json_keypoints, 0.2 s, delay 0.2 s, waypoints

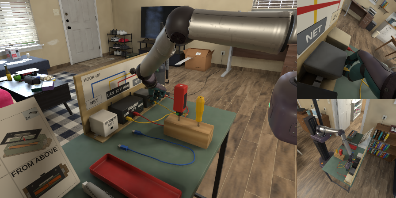R 674 -209 802, 12 -2 -99, -12 -99 1, 8, tips 12 34 124, 26 55 126, 5 58 125, -11 43 56, -22 42 51. Base. Camera 159 583 1261, 52 -74 -43, -82 -57 -2
{"arm": {"points": [660.4, -206.1, 921.5, 676.0, -195.0, 802.2, 672.7, -222.4, 802.4], "thumb": [12.4, 34.2, 124.3], "index": [26.2, 55.1, 126.0], "middle": [4.7, 58.4, 124.8], "ring": [-10.5, 42.9, 56.0], "little": [-21.7, 41.7, 50.8]}, "base": [0.0, 0.0, 0.000]}

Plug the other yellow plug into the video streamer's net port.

{"arm": {"points": [672.0, -200.8, 921.0, 689.3, -192.3, 802.1, 687.3, -212.2, 802.1], "thumb": [20.0, 66.3, 109.6], "index": [20.1, 37.8, 118.3], "middle": [4.9, 44.1, 117.7], "ring": [-10.0, 42.5, 56.0], "little": [-21.3, 41.7, 50.8]}, "base": [-0.1, 0.0, 0.000]}
